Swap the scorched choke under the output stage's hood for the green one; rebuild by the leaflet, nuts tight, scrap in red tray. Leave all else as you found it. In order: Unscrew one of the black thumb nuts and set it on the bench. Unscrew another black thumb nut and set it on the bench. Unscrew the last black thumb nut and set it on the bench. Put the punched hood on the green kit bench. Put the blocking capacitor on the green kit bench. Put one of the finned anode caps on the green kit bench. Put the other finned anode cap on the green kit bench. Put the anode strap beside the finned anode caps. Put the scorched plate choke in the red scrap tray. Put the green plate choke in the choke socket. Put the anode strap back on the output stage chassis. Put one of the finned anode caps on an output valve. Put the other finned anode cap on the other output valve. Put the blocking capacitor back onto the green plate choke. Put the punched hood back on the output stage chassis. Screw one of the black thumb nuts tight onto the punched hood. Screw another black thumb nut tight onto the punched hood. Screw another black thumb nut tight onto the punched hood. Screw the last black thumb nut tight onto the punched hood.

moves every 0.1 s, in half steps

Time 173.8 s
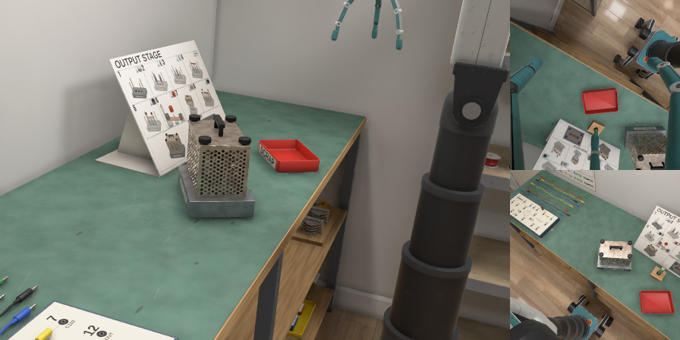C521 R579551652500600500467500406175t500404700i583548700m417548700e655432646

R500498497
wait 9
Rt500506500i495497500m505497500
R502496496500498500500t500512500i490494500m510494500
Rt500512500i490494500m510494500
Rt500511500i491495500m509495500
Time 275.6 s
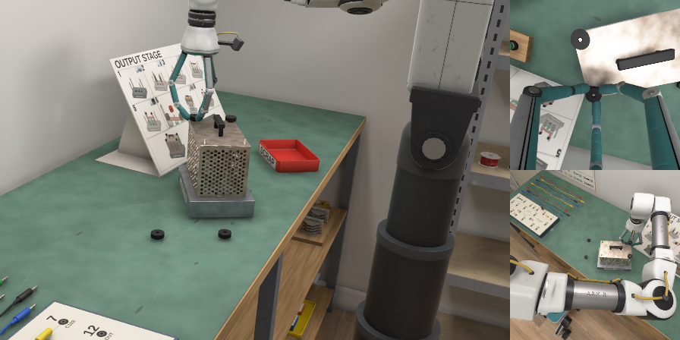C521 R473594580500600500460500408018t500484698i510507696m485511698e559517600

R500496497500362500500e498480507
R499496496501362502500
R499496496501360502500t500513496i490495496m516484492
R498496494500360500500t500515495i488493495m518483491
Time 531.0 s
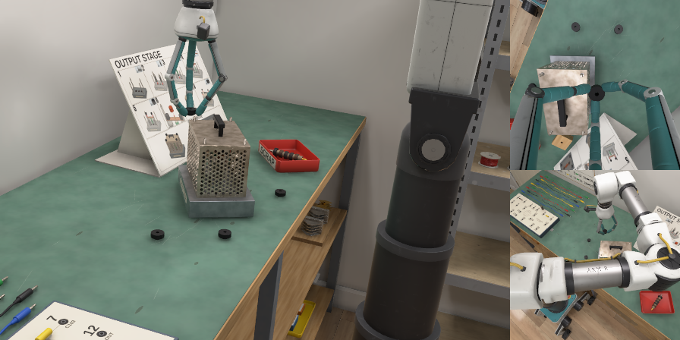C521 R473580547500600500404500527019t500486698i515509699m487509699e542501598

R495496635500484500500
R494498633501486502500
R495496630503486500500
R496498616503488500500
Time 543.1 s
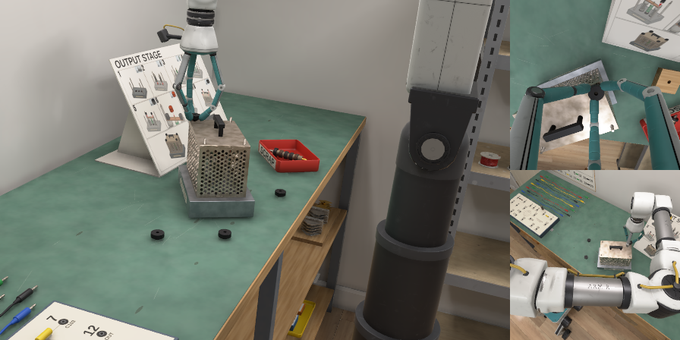C521 R472593580500600500571500570019t500486698i516507699m486507699e557505603

R506496498500638500500
R506496498500638500500
R507496497500638500500
R507496497500640500500
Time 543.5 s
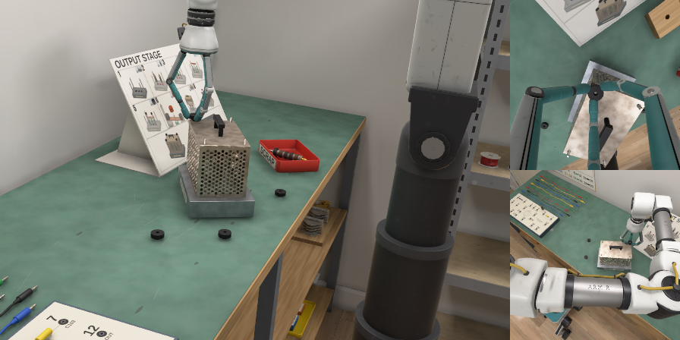C521 R472593580499600500600501497019t500485699i515507699m485505699e558506603

R506496495499640498500
R506496495499640498500i474489489m523488490
R505496493499640498500
R505496493499640498500e500502500
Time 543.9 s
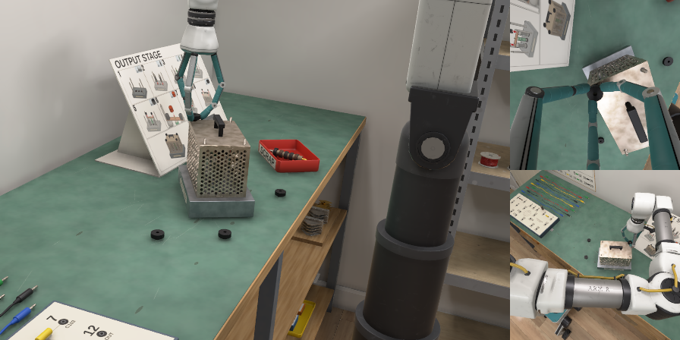C521 R472593581499600500567500425019t500485699i514507698m484504699e558507603

R505496493499638498500i476487490m524489490
R505496493500638500500
R505496493502638499500
R505496493502640499500
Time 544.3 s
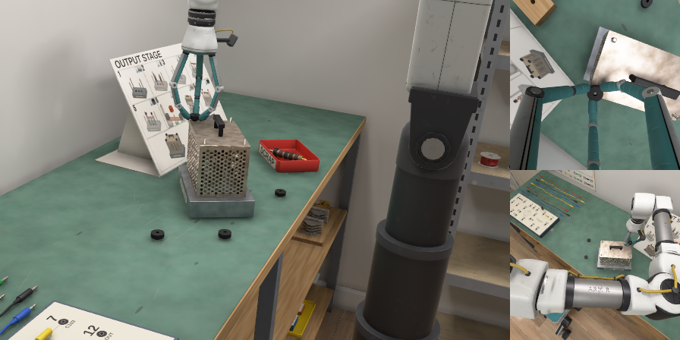C521 R472593581499600500492500400019t500485698i514507699m484505699e558508603

R505496493499640498500
R504496492500640500500i476486489m526489489
R503496495500632500500t500514496i482489493m519492493
R502496493500594500500t500505499i494496498m507497498
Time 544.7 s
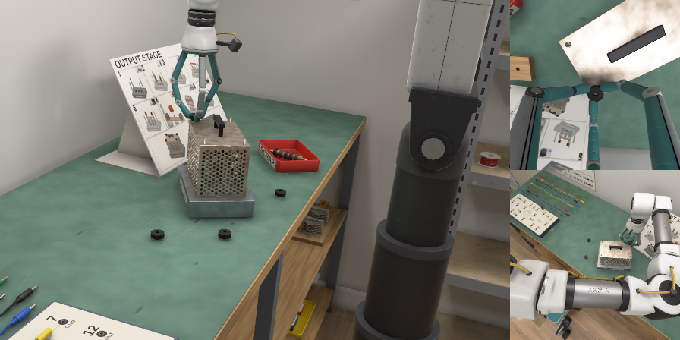C521 R472593581500600500422500437019t500486698i514507699m484506699e558510602

R502496493500552500500t500499500i500501500m499499500
Rt500498500i500501500m498499500
R503498495500506500500t500498500i501501500m498500500
R502498496t500498500i502501500
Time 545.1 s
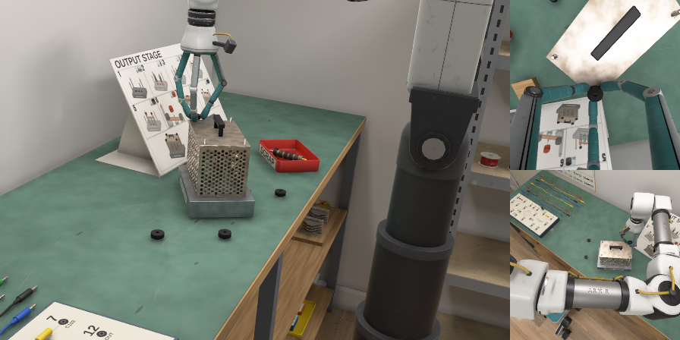C521 R472593580500600500410500456024t500483699i516508699m481507700e558510602

Rt500494500i505503500m496503500
Rt500493500i506504500m495505499
Rt500494500
Rm499503500
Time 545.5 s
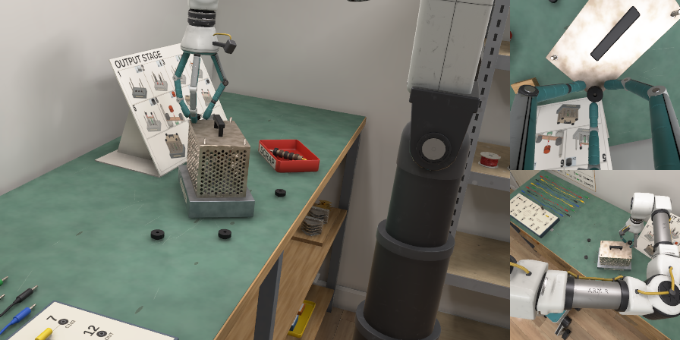C521 R472593580500600500410500457037t500476699i521512699m477511699e558510602

R500496497500476500500t500498501
R502496496500432500500
R502496496500392500500i500501500
R503498497500370500500e501486504
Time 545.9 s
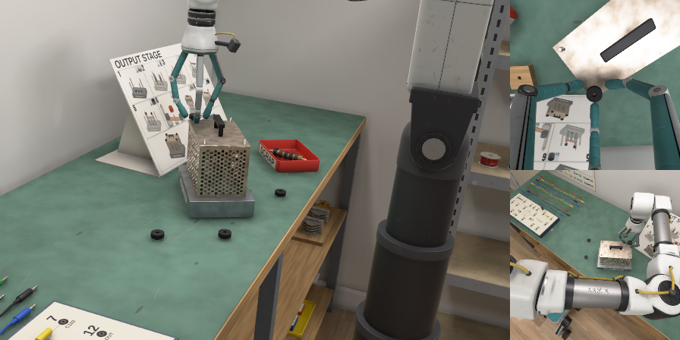C521 R472593580500600500427500432039t500474700i522512699m477512699e558510602

R502498499500364500500
R502496499500362500500
R500498497500362500500
R500496497500360500500
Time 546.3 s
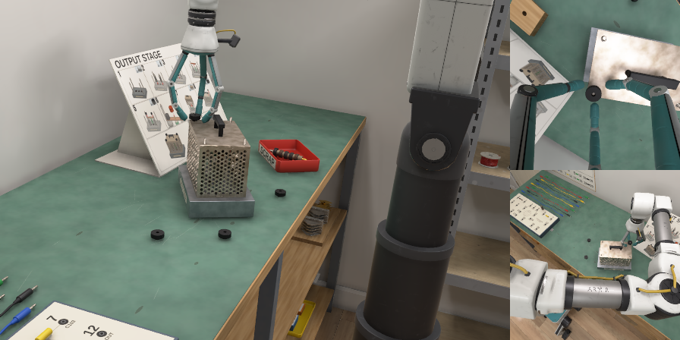C521 R473593580500600500498500400039t500474700i522513699m477512699e558508603

R500498497500360500500
R502496496500360500500
R502498496500362500500
R503496497500362500500
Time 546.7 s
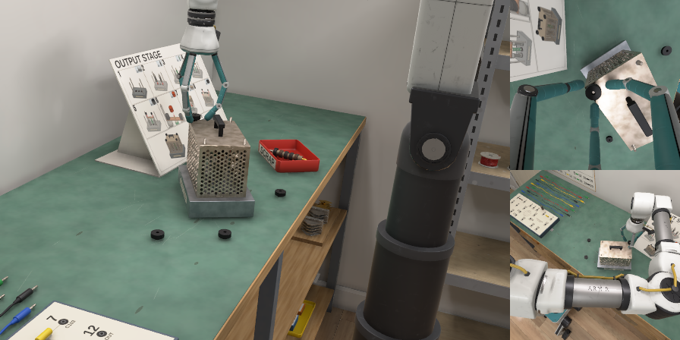C521 R472593580500600500571500430039t500474700i522513699m477512699e557507603

R503498497500360500500
R502496499500360500500e503488503
R500496497500360500500
R500496497500362500500
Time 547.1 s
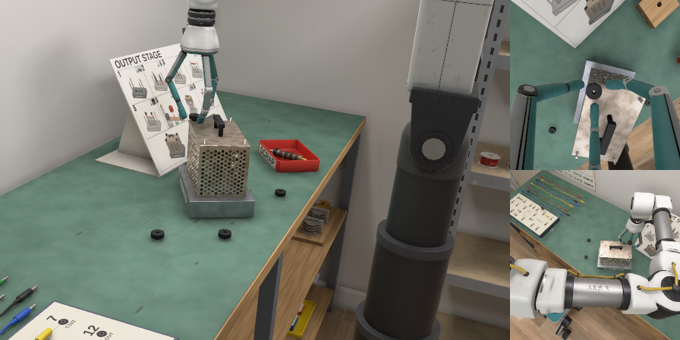C521 R472593580500600500600500504039t500474700i522513699m477512699e557505603

R502498496500362500500
R500498497498362501500
R502498499498360501500
R502498499500360500500
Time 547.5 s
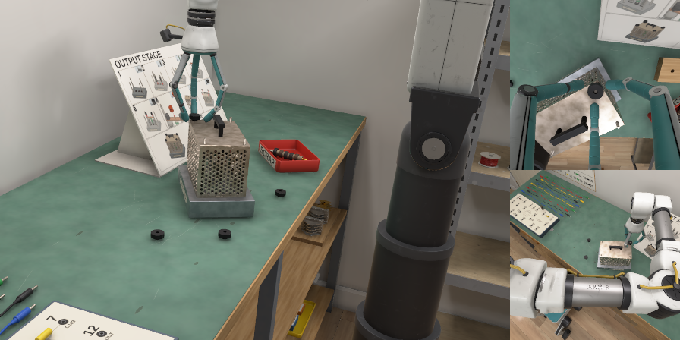C521 R472593580500600500566500575039t500474700i522513699m477512699e557505603

R503496497500360500500
R502496496500362500500
R502496496500362500500e503490503
R502498496500360500500
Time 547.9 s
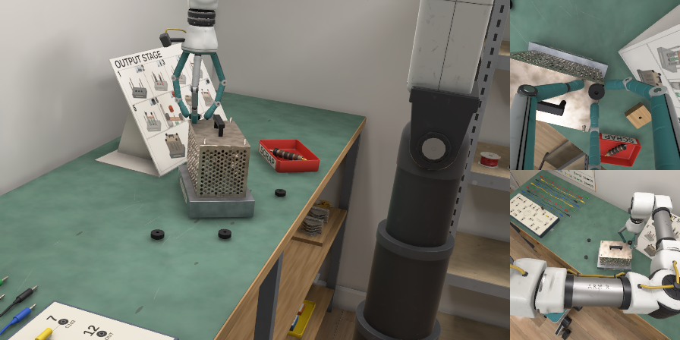C521 R472593580500600500491500600039t500474700i522513699m477512699e557504603

R502498499500360500500t500501499
R500498497500360500500t500507498i494496498m507497498
R502498499500362500500t500503500i499499500m502500500
R502498496500362500500t500502499i497498499m504498499
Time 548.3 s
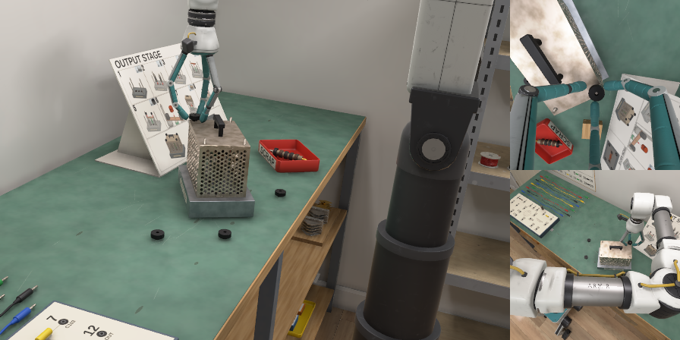C521 R472593580500600500422500562030t500479698i519511698m481511698e557503603

R502496496500384500500t500507499i491495498m510495498
R502496496500426500500t500504501i498499501m503498501
R500496497500466500500t500507501i495497501m498502501
Rt500500499i497498500m505498499
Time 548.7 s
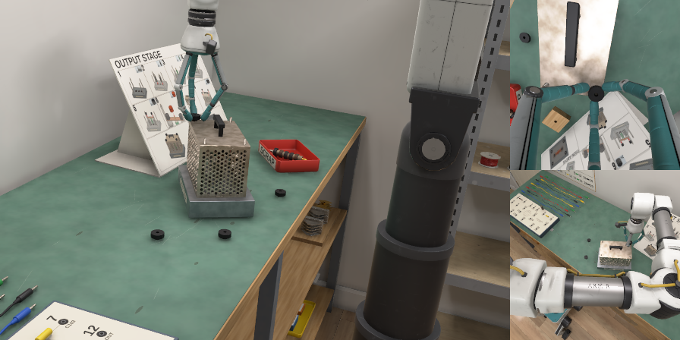C521 R473593580500600500401500515025t500483699i516510699m482509699e557502603

Rt500508496i487492495m516492494
Rt500511494i481489491m522488491
Rt500507497i486492494m517491494
hold
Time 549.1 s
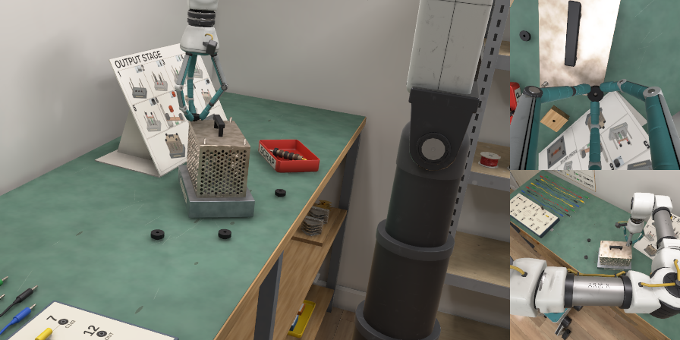C521 R472593580500600500401500514020t500486697i515507698m484509698e557502603

Ri486495495
R503496497t500508497i484494494m517489493
R503496497500524500500t500510497i481492493m520488492
R503496497500566500500t500511497m520487492
R503496497500606500500i479491492m522487491e504496502
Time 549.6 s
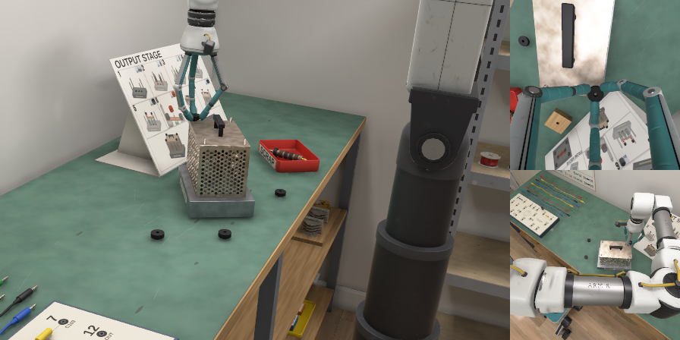C521 R472593580500600500404500527019t500486697i514507698m484509698e557503603

R503496497500630500500t500512496i478491491m523486490
R503496497500638500500
R503496497500640500500
R504496499500640500500
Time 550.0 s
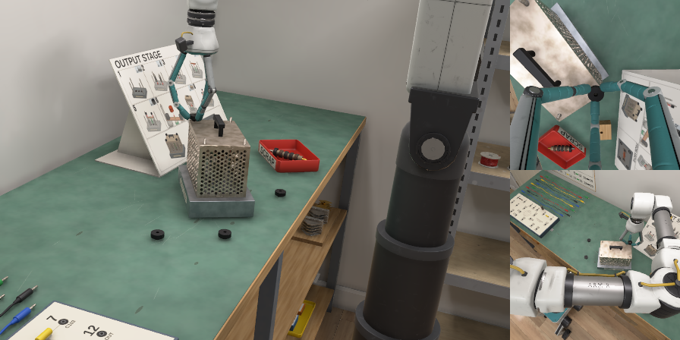C521 R472593580500600500449500586019t500486697i515507698m485509698e557503603

R506496498500640500500
R506496498500640500500
R506496498500640500500i476493491m521485491
R506496498500640500500
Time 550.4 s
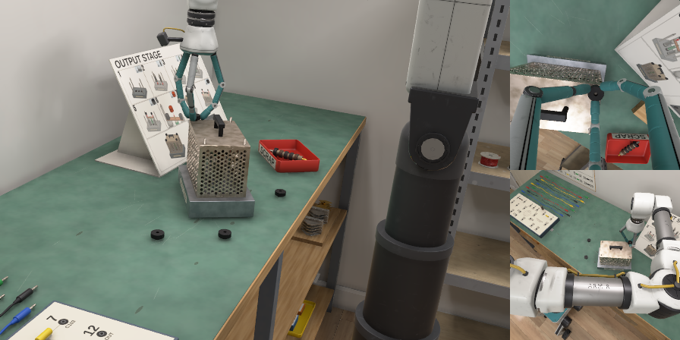C521 R472593580499600500527500596019t500486697i515506698m485509698e557504603

R507496497499640498500
R507496497500640497500
R506496495500640497500e500500500
R506496495502640499500t500514495i476494491m520487491
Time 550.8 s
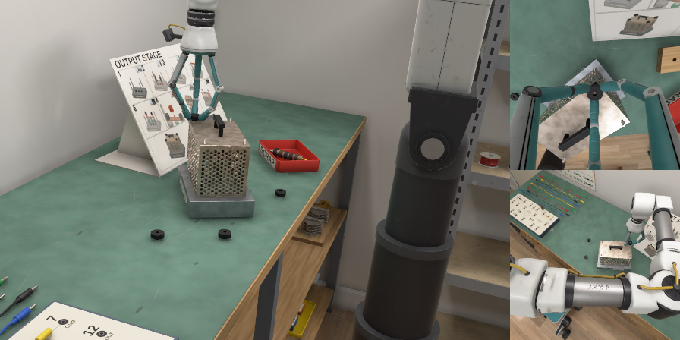C521 R472593581500600500588500547019t500484697i514507698m486507698e557505603

R505496493500640500500
R505496493500640500500
R505496493500640500500t500515495i478492492m520488492
R505496493500640500500
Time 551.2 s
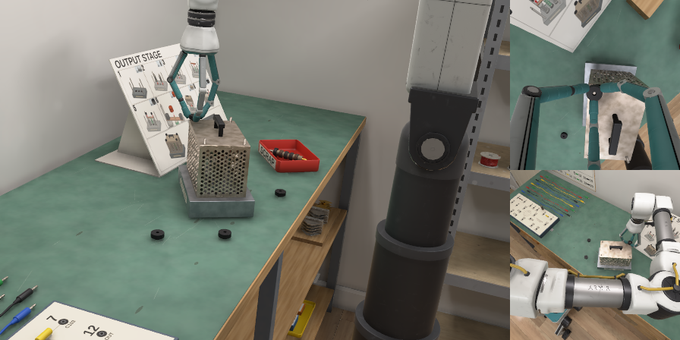C521 R472593581500600500595500468019t500484697i513508698m485506698e558506603

R505496493500640500500i480491492
R503496495500640500500
R502496493500640500500
R502496493499640498500i481491492m522489491
